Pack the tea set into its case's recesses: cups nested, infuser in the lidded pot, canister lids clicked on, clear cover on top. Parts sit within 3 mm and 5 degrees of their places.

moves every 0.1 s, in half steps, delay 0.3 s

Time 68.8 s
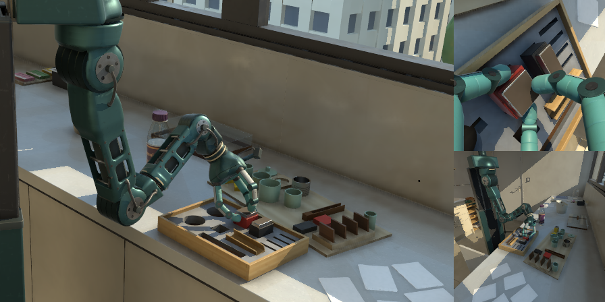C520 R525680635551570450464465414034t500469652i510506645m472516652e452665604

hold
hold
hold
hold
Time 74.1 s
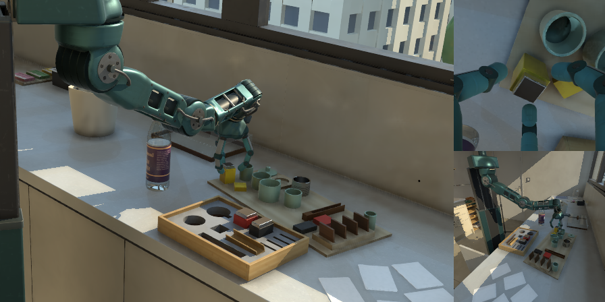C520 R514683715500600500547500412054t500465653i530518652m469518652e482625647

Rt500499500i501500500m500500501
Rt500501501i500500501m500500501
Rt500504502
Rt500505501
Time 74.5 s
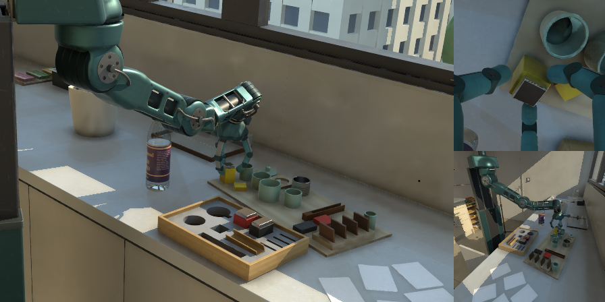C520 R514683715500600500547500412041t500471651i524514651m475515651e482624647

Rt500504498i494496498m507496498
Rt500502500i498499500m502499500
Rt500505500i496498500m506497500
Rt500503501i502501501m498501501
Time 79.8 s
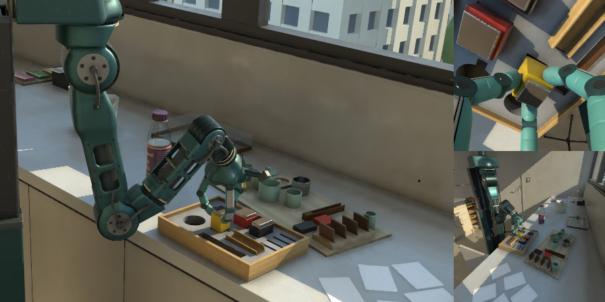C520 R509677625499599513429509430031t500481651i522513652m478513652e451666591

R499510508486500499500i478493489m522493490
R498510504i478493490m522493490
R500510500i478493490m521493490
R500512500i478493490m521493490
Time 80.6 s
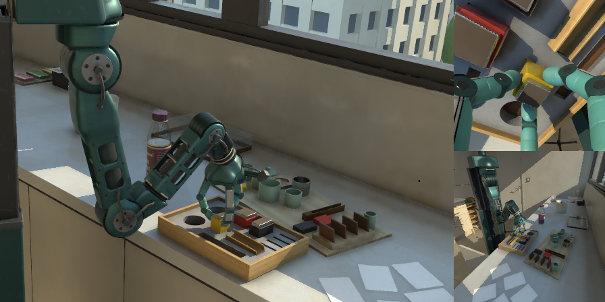C520 R509681627499600499429499429031t500481651i522513652m477513652e452666594

Ri478493490m522493490
Ri478493490m522493490
Ri478493490m522493490
Ri478493490m522493490
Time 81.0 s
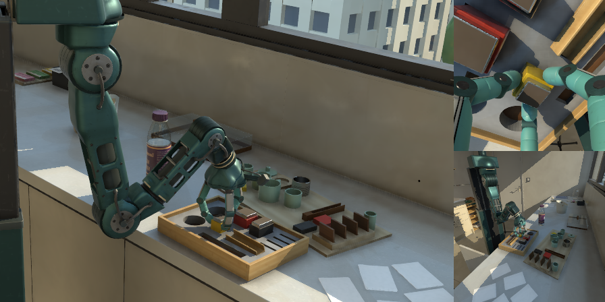C520 R509683627500600499429499429031t500481651i522513651m478513651e450666593

Rt500505498i485495494m515495494
Rt500501500i495499499m505499499
R499500498t500499500i501500500m499500500
Rt500499500
R500494500t500498500i501501500m499501500
R500468500t500497500i502501500m498501500
R505442506500498500500t500496500i503502500m497502500
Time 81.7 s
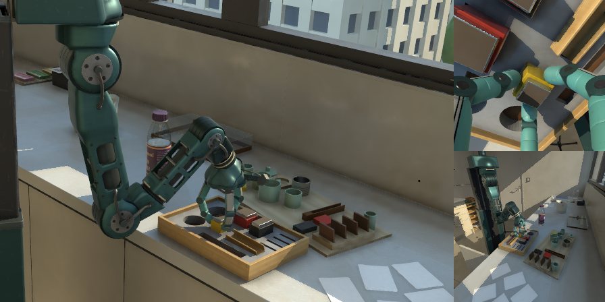C520 R509683627499600499430499429034t500480651i524514652m476514652e450666593

R526432528500490500500t500495500
R547436552500484500500t500494500i501501500m499501500
R564450569500478500500t500494501
R571466581501476502500
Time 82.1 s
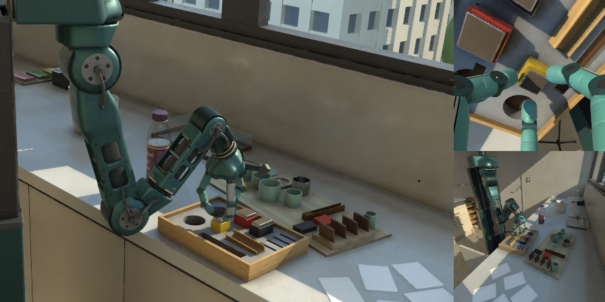C520 R511673629500600499432499427041t500476651i526515652m473515652e459664598

R575472583501476502500
R577472585502476499500t500499500
R577472585502476499500t500499500
R577474585502476499500
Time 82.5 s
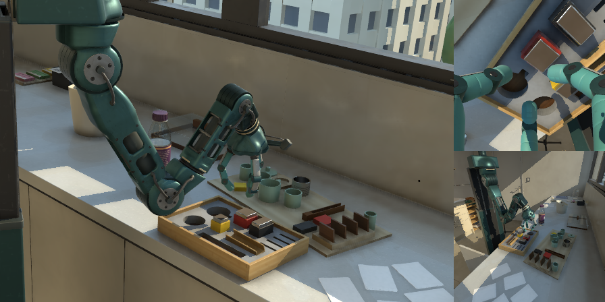C520 R525665645499600499444498417045t500470652i527515652m473516652e477655609

R577474585503478497500
R578476583503480497500
R573476580503480497500
R565478571503482497500
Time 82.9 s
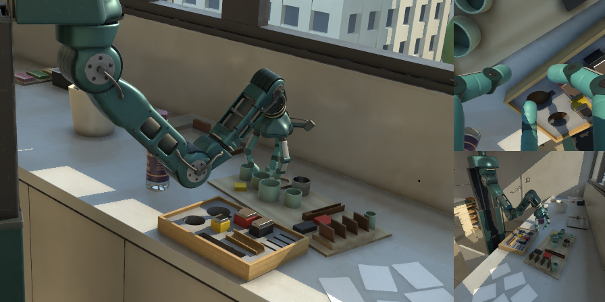C520 R541659663499600499459498409045t500469652i527515652m473516652e490641620

R553482555503486497500
R537488539502490499500
R518496519
hold
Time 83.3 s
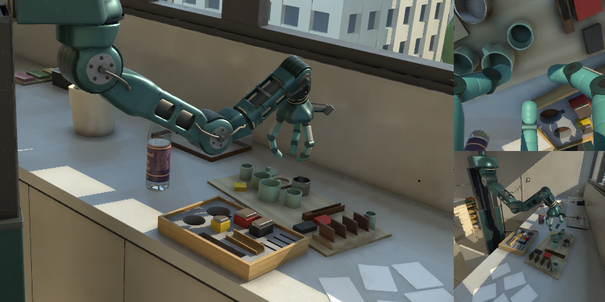C520 R554655677499600499471499404045t500469652i527515652m473516652e498627627

R500502500
hold
hold
hold
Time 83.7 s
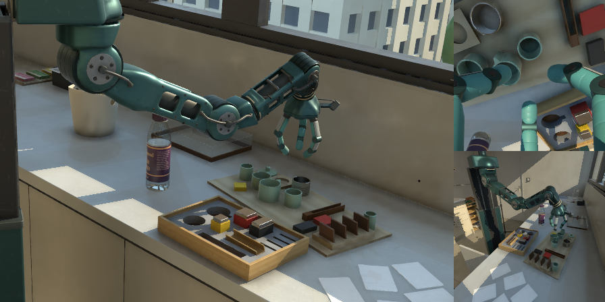C520 R557654680499600500474500404045t500469652i527515652m473516652e501620630

R500510500e499514498
R500526500e499530498
R500542500e499544498
R502552499e499550498
R502558499e496554498
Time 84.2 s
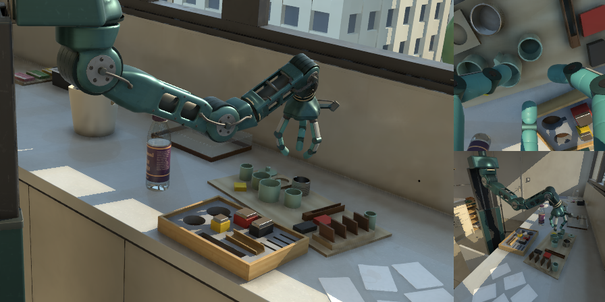C520 R557656680500600500474500404045t500469652i527515652m473516652e501621630

R500556500e497552500
R500550500e497548500
R500540500e500544500
R500524500e501534502
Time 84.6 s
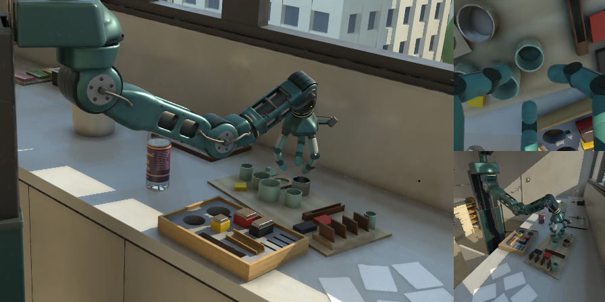C520 R557667680500600500473500404045t500469652i527515652m473516652e501631629

R500508500
hold
hold
hold
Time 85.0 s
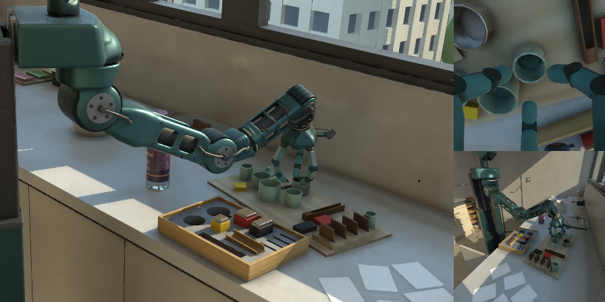C520 R557674680500600500474500404045t500469652i527515652m473516652e501640629

hold
R500520500t500495500i504503500m496502500
R502538499500500497500t500494500
R502544499t500495500
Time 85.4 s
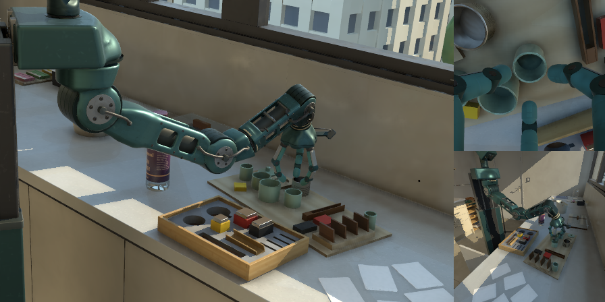C520 R557674680500600500474500404045t500469652i527515652m473516652e501640630

R501536502m498501500
R500526500
R500518500
R500510500
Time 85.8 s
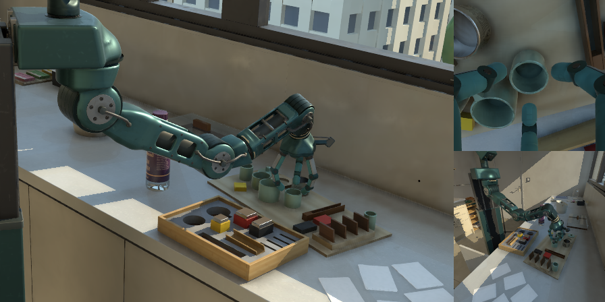C520 R558682680501600500473500404055t500464652i531518652m469518652e500644629

R500504500
hold
hold
Rt500505500i496498500m504498500
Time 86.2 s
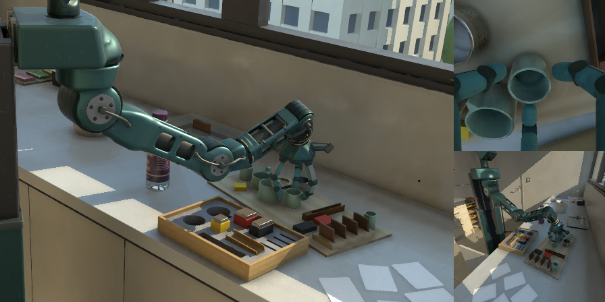C520 R558684680501600500474500404056t500464652i531518652m469518652e499644628

Rt500511500i491495500m509495500
Rt500503499i497498499m503498499
Rt500501500i499500500m501500500
Rt500503499i497498499m503498499
Rt500508498i491495497m509495497
Rt500512496i486492495m514492495
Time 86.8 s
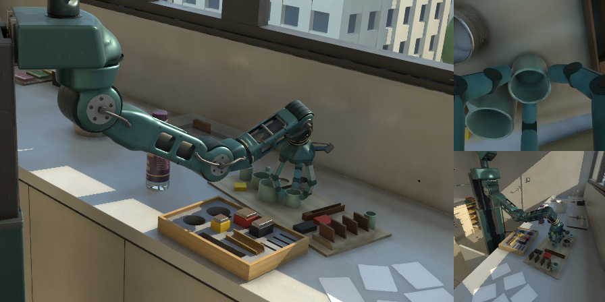C520 R558684680501600500474500404046t500469652i527515652m473516652e499644628

Ri486492495m514492495
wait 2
R498474501
R494446508
R482426528
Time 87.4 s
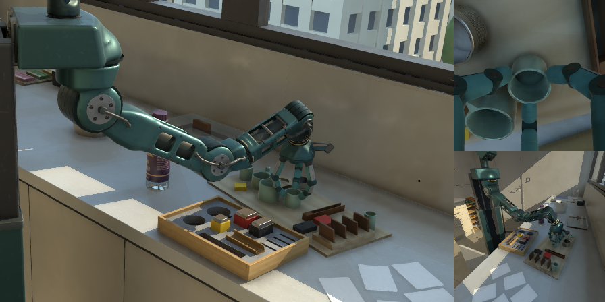C520 R558684680501600500474500404042t500471652i525515652m474515652e499645628

R464428548
R449446570
R439472583
R437494585500498500500
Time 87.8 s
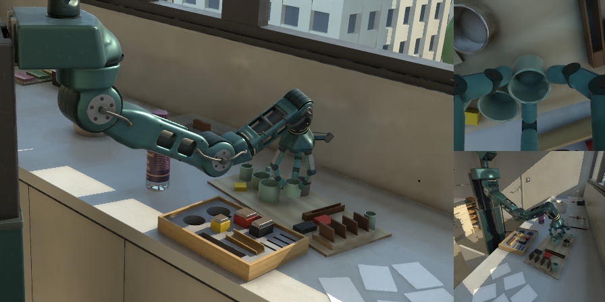C520 R555673684501600500474501404042t500471652i525515652m474515652e500640633

R444508577
R459518557
R473520537
R487514519
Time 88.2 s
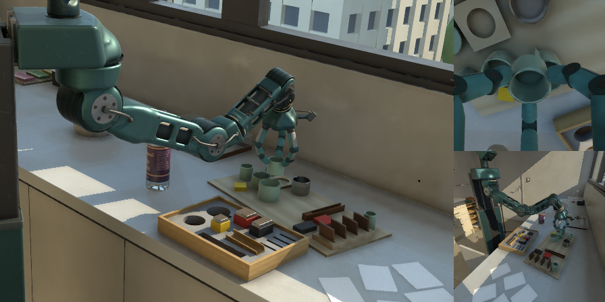C520 R543668701501600500474500403042t500471652i525515652m474515652e493636643

hold
hold
hold
hold
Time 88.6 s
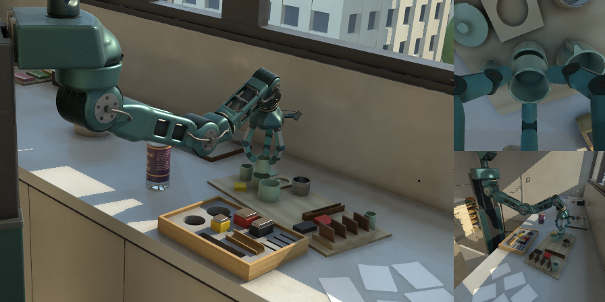C520 R538671708501600500474500403042t500471652i525515652m474515652e491636645

R500502500
R500506500
R499508498
R500510497
R502510499
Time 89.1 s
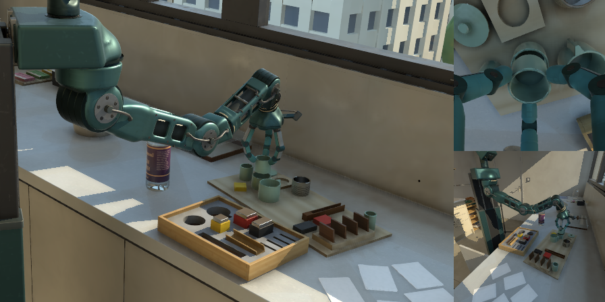C520 R538672708501600500474501403042t500471652i525515652m474515652e491636645

R500512500
R499512498
R499512498
R500510500
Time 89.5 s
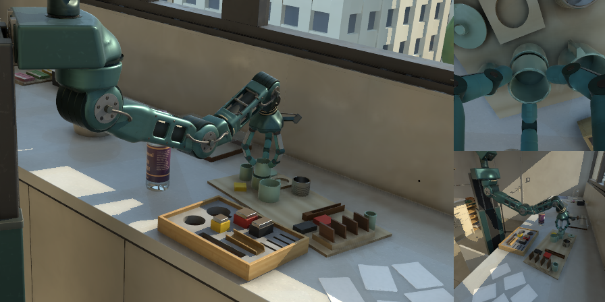C520 R538674708501600500474501403042t500471652i525515652m474515652e490638644

R500512500
R500512500
R500512500
R500510500
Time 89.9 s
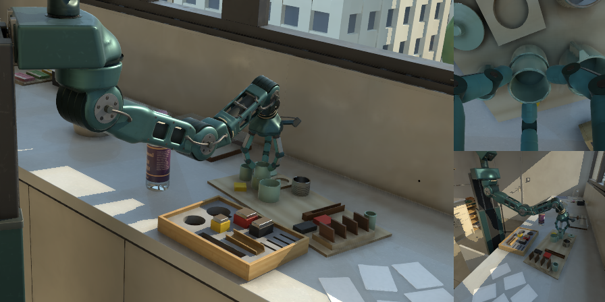C520 R538677707501600500474500403042t500471652i525515652m474515652e490639644

R500510500
R500510500
R500512500
R500512500
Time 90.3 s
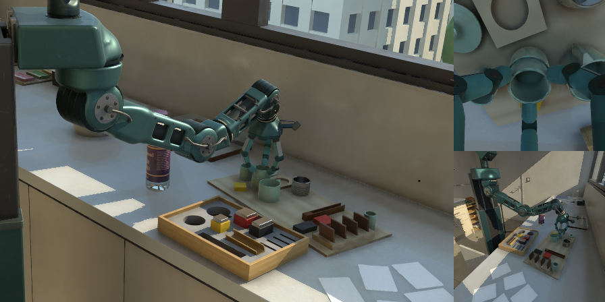C520 R538679707501600500474500403042t500471652i525515652m474515652e490640644

R499512498
hold
R500502500
hold
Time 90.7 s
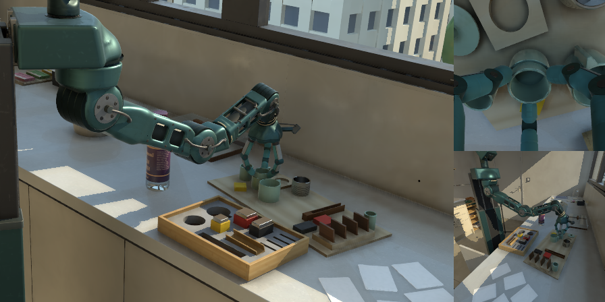C520 R538682707501600500474500403042t500471652i525515652m474515652e489641643

hold
R500498500t500508498i490494496m511494496
Rt500503499i496498499m504497499
R500496500t500499500i501500500m499500500
R500492500t500499500
R498478501t500498500i501501500m498501500
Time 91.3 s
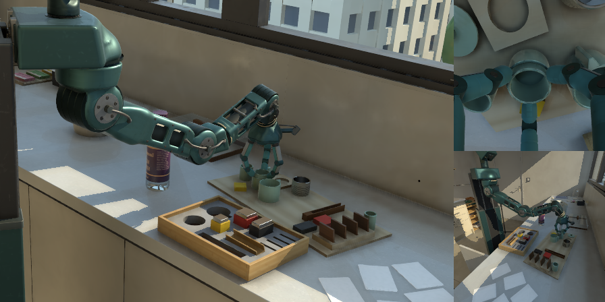C520 R538682707501600500474500403043t500471652i525515652m474515652e489641643

R497462505500498500500t500498500i502501500m498501500
R482454522498492501500t500495500i504502500m496502500
R469454541498486501500i504502500
R461468553498482501500i503502500
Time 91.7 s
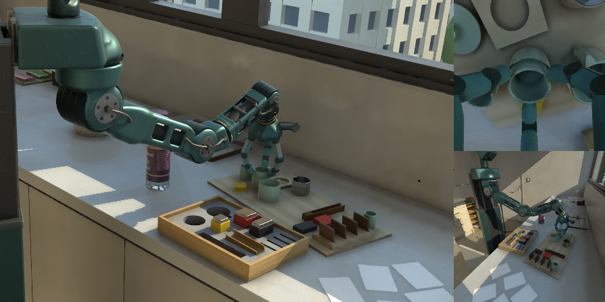C520 R538678708501600500475500403047t500468652i527516652m472516652e490639644

R462482552500482500500t500498500i502501500m498501500
R469490541500486500500
R478492531501490502500
R488494517
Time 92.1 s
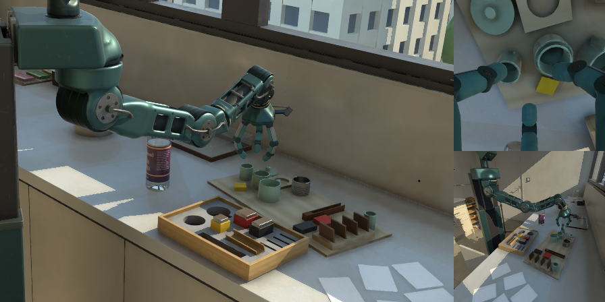C520 R530671718500600499486499401055t500464652i531518652m469518652e488630651

hold
hold
R502528499t500502500i498499500m502499500
R502554499
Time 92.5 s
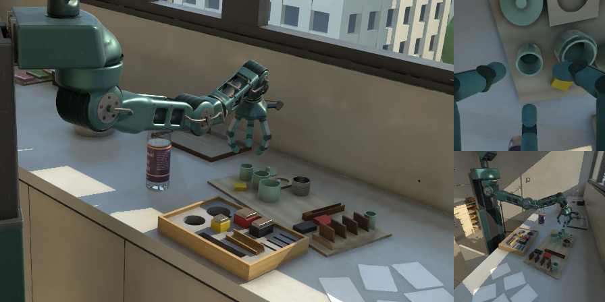C520 R527670722500600500491500400057t500463652i531518652m468518652e487626653

R502562499t500505499i493496498m507496498
R500550500t500503500i498499500m502499500
R500534500t500503499i496497499m505497499
R500520500t500500501i501501501m499501501
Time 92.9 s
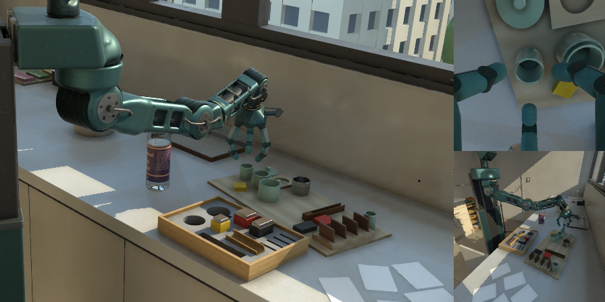C520 R528678722500600500490500400052t500465652i529517652m470517652e486629652

R500510500t500502500i497498500m503498500
Rt500499501i502501501m498501501
hold
hold
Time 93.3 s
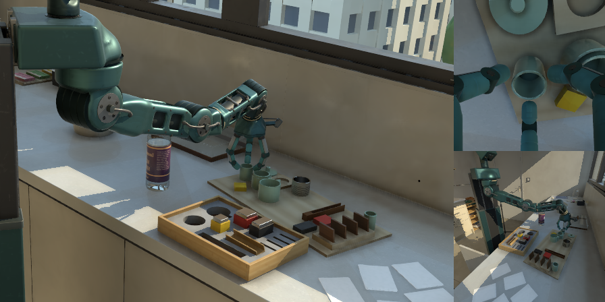C520 R528683722500600500490500400047t500468652i527516652m473516652e486630652

Rt500503500i498499500m502499500
Rt500509500i492496500m508496500
Rt500502499i498499499m502499499
Rt500505499i493496498m507496498
Rt500501500i499499500m501499500
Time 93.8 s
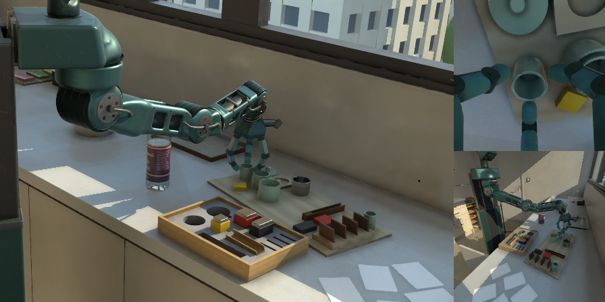C520 R528684722500600500490500400046t500469652i527516652m473516652e486631652

Rt500506499i494496498m506496498
Rt500509497i489494496m511494496
Rt500512496i486492494m514492494
Rt500511496
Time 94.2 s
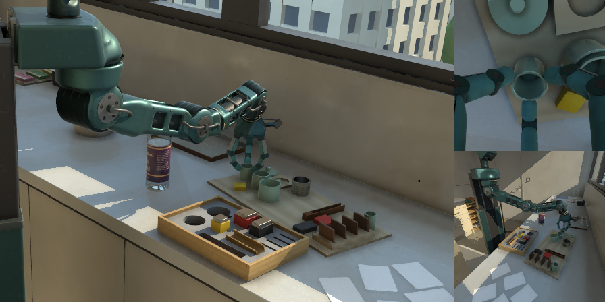C520 R528684722500600500490500400037t500473652i523513652m477513652e486631652

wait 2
R502478496
R505456493
R516438479
R526434463
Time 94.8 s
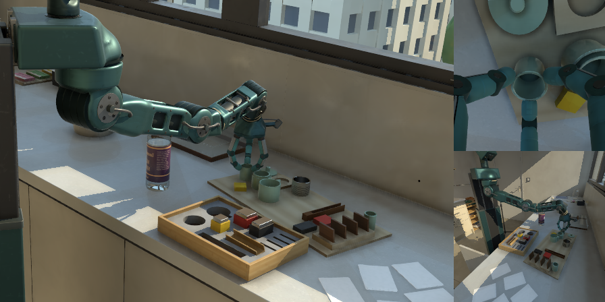C520 R527683722500600500491500400034t500474652i522513652m478513652e486631652

R535450451500498500500
R538472448
R533492455
R525500467
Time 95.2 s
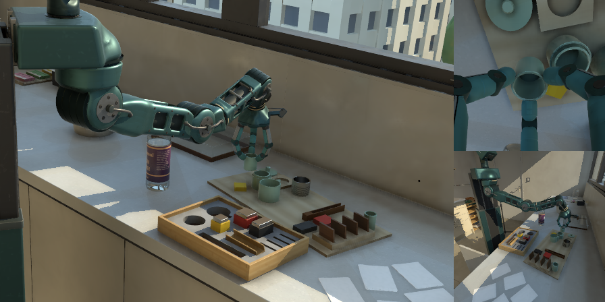C520 R531671716500600500491500400034t500474652i522513652m478513652e490631649

R512502483
hold
R499500498
hold
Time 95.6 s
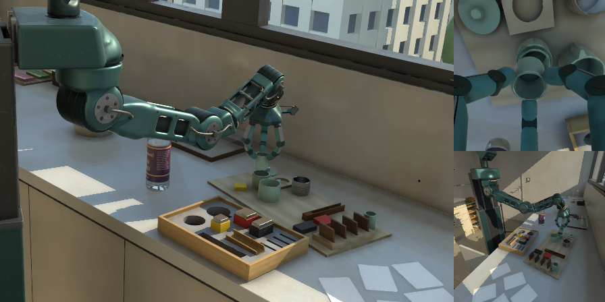C520 R538669708500600500491500400034t500474652i522513652m478513652e493633645

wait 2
R500504500
R500510500
R500512500
R500512500502500499500
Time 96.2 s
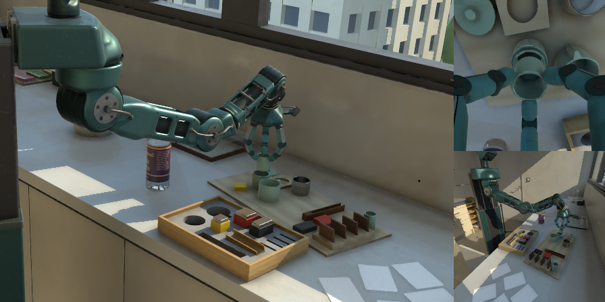C520 R538669707500600500491500400034t500474652i522513652m478513652e493633645

R500512500
R500512500
R500510500
R500512500
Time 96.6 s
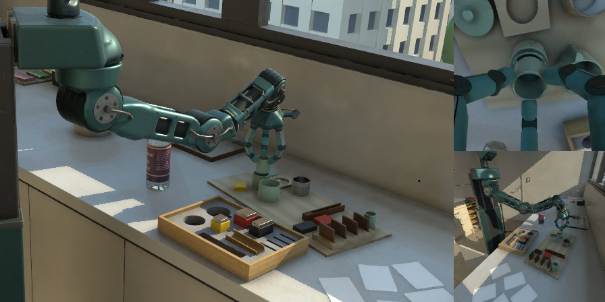C520 R538671707500600500491500400034t500474652i522513652m478513652e492634645

R500512500
R500512500
R500510500
R500510500
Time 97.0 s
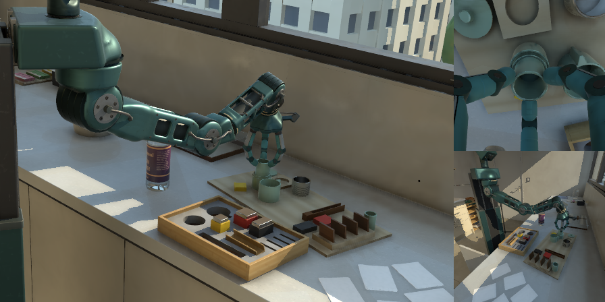C520 R538674708500600501491501400034t500474652i522513652m478513652e492636644

R499510498m513494495
R499512498m513494495
R500512500m513494495
R500512500m513494495
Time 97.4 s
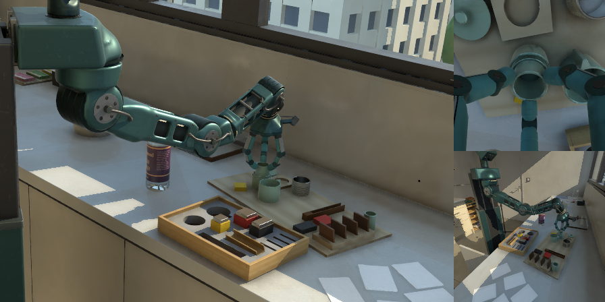C520 R538677708500600501491501400034t500474652i522513652m478513652e492637644

R500510500m513494495
R500510500m513494495
Rm513494495
R502502499m513494495
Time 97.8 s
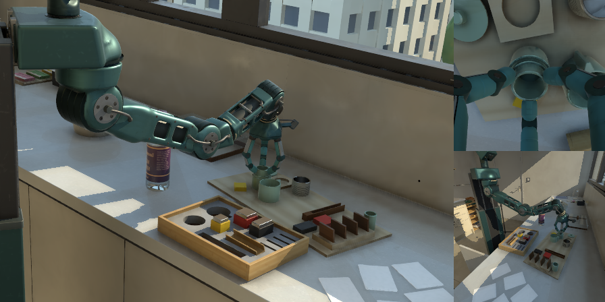C520 R538679707500600501491501400034t500474652i522513652m478513652e491638643

R503502500m513494495
Rm513494495
Rm513494495
R500502500m513494495
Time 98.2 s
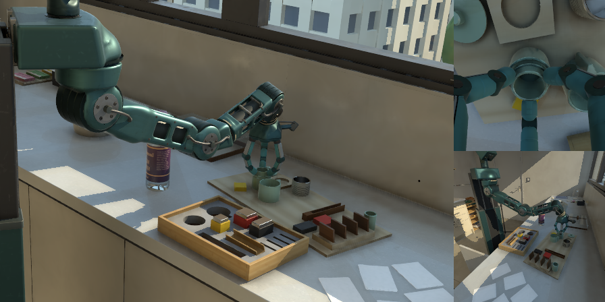C520 R538680707500600501491501400034t500474652i522513652m478513652e492638643

Rm513494495
Rt500507497i490495496m509496496
R500500500t500502499i497499499m503499499
Rt500499500i501500500m499500500
R500498500t500499500i501501500m499501500
R502492499t500498500i502501500m498501500
